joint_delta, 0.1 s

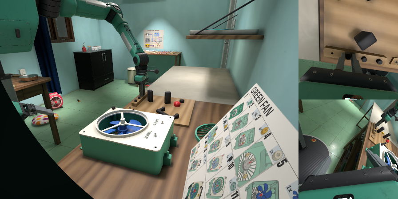R joints -20 6 -17 126 -126 91 -121, 268 -3 863, -13 81 -57, 60 52 61, 110. L joints 60 89 -105 105 75 -47 32, 352 567 806, 1 0 -100, 17 -99 0, 20. Torso joints 729. Base. Camera 864 -256 1153, -46 81 -37, 87 49 -1

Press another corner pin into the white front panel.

L499500500501497501502480 B500500500
